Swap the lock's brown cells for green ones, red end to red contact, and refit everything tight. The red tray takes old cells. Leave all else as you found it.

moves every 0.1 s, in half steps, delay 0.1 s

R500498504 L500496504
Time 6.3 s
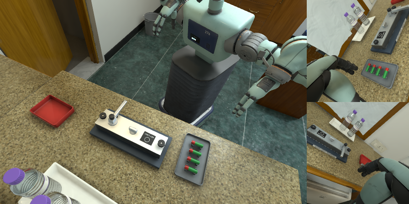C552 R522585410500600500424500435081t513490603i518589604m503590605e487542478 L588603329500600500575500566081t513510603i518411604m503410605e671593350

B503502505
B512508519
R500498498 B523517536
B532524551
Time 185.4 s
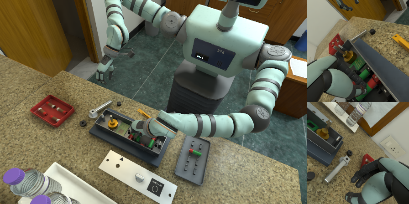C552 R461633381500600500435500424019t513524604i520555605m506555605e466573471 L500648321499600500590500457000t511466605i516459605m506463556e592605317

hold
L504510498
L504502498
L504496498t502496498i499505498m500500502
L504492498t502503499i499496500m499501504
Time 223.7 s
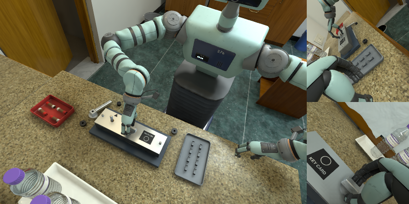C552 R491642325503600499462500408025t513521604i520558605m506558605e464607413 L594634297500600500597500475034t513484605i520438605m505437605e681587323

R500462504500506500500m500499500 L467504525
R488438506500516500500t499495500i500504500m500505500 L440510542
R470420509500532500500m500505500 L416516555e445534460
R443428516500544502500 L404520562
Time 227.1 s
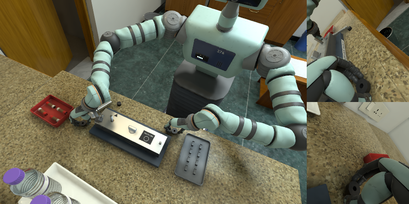C552 R438657337500600500400500491027t513519604i520559605m505559605e463606415 L538658331500600500597500475028t513480604i520440605m505440605e632614307

Rt500501500i500499500m500499500 Li500504500m500504500
Rt500507499i500497499m500497499 Lt500498499i500501500m500501500
R502496502t501513497i499495499m500495498 Lt501492498i500502500m500502499
R502492502500498500500t501516495i499493498m500493497 L500494500500498500500t501485496i499505499m500505498
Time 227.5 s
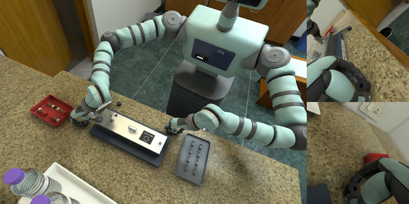C552 R439657337500600500400500491023t513522604i520556605m505557605e463606415 L539658331500600500597500475024t513479604i520442605m505443605e632614307

R502478502500490500500t501515495i499492498m500492497 L500478500500488500500t501485496m500506498
R504462502498478500500t501514496i499491498 L502460502500474500500t501486496i499509498m500508498
R506456502498460500500 L500454500500454500500t501486496
R506458502500444500500 L498454498500440500500
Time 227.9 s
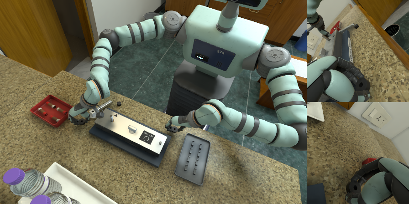C552 R439652337500600500402500479021t513523604i520556605m505557605e462604417 L538652331500600500599500489021t513476604i520442605m506443605e632611307

R508460502500438500500e487480540 L494456496500434500500
R512460502500436500500 L490456492500432502500
R516462503500436500500 L488458488500430502500
R520464503500436500500 L487462483500430500500
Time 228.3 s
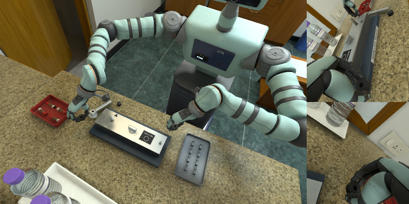C552 R441644337499600500423500436021t513523604i520555605m505557605e459600427 L537643329500600500592500539021t513476604i520443605m506443605e627603305

R526466505500436498500 L483466481500432500500
R530470505500436498500 L481468479500432500500
R532472503500436500500 L477472475500430500500
R534476503500436500500 L475478473500430500500
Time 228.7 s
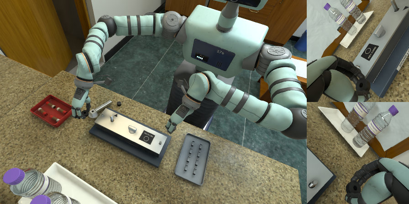C552 R447637338499600500469500405021t513523604i520555605m505557605e458598435 L531636323500600500554500584021t513476604i520443605m506443605e610589308

R536482503500436498500 L475482471500432502500
R538484503500436498500 L475486471500432502500
R540488503500436500500 L475492471500432500500
R540492505500436500500 L475496471500432500500
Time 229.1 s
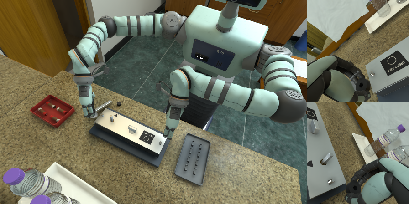C552 R454634339500600499511500401021t513523604i520555605m505557605e458599435 L526634317500600500510500599021t513476604i520443605m506443605e600581313

R538494505502438500500 L475500471498434502500
R536496503502444500500 L479502473498442502500
R524498501500466500500 L491500486500466502500
L498496496500488502500
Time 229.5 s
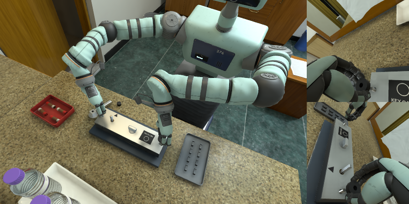C552 R461634340500600500552500415021t513523604i520555605m505557605e459602430 L520634311500600500465500594021t513476604i520443605m506443605e586576323

L504496500
hold
hold
hold
hold
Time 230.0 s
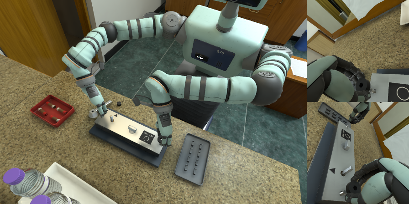C552 R461634340500600500554500416021t513523604i520555605m505557605e459602429 L520634311500600500463500593021t513476604i520443605m506443605e585576324

hold
R502496502
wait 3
R504508500502500498500 L504508502498502500500
R504518500502502496500 L506520504496502500500
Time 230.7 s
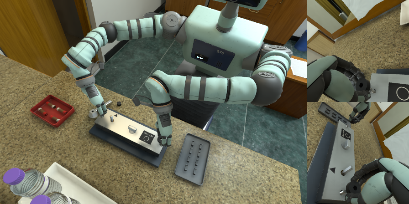C552 R461635340500600500554500416021t513523604i520555605m505557605e459602429 L520635311500600500463500593021t513476604i520443605m506443605e585576324

R502518500502502498500 L504520504
R502514500 L502514502
R504512500 L504510500
R504510502 L504510500
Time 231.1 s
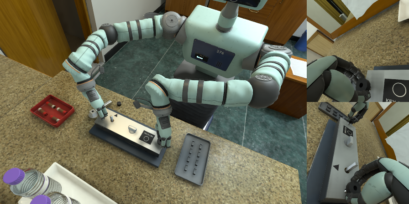C552 R461639339501600501553500415021t513523604i520555605m505557605e459604429 L521639311500600498464502593021t513476604i520443605m506443605e585578323

R502504502
hold
hold
R502498500500546502500 L502498500502548498500t502487496
R502496500500594504500t502513497i499493498m500494499 L502498498504594498500t502488497i499507498m499506498
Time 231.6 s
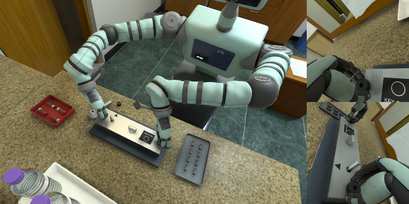C552 R461640340502600501553500415021t513523604i520555605m505557605e459605429 L521641311500600498464502593021t513476604i520443605m506444605e584579323

R502496500498610504500t502512497 L502498498504610500500t502489497i499506498m499505498
R502498500498614502500t502511497i499494498 L502498498502616502500t501489497m500505498
R502498502498616500500m500495498 L502498500500618502500t500489497
R502496500500616500500t501511497 L502498500498616502500i499505499m500504499
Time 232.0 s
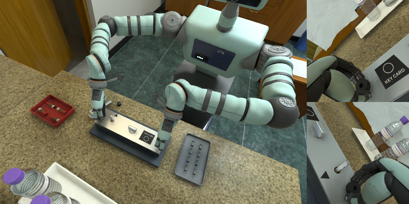C552 R462640339500600501477501403021t513523604i520555605m506557605e458599435 L521641311500600501541499591021t514477604i520443605m505444605e602590311

R502496500500616500500 L502498502500616502500t499490498
R502498502500618502500t501510498 L502498502500618500500m500504499
R502498502500618502500m499495499 L502498500500618500500
R502496502502612502500t501508498i499496499m499497499 L500496500500612502500t500493498i499504499m500503499
